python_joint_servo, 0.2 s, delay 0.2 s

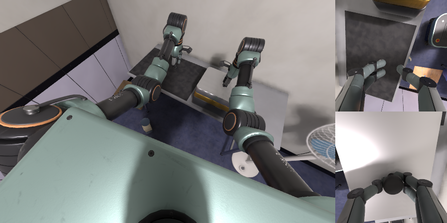R joints 51 -13 59 -11 -105 16, 663 -127 1000, 10 -2 -99, 98 -16 10, 11, tips 0 -15 143, 12 14 145, -12 14 145. L joints 53 -5 62 -4 -106 2, 679 194 1027, 14 0 -99, -99 0 -14, 24, tips 0 21 146, 12 -20 147, -12 -20 147. Torso joints 777. Base. Camera 115 24 1518, 42 17 -89, 37 -93 0
right.servo_j([0.887, -0.230, 1.034, -0.191, -1.827, 0.273])
right.gripper.move(0.011)
right.move_thumb(0.000, -0.015, 0.143)
right.move_index(0.012, 0.014, 0.145)
right.move_middle(-0.012, 0.014, 0.145)
left.servo_j([0.919, -0.090, 1.084, -0.069, -1.859, 0.043])
left.gripper.move(0.024)
left.move_thumb(0.000, 0.021, 0.146)
left.move_index(0.012, -0.020, 0.147)
left.move_middle(-0.012, -0.020, 0.147)
torso.move(0.777)
base.move(0.000, 0.000, 0.000)

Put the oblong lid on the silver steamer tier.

right.servo_j([0.885, -0.231, 1.037, -0.192, -1.828, 0.272])
right.gripper.move(0.015)
right.move_thumb(0.000, -0.017, 0.143)
right.move_index(0.012, 0.016, 0.145)
right.move_middle(-0.012, 0.016, 0.145)
left.servo_j([0.918, -0.090, 1.087, -0.069, -1.860, 0.043])
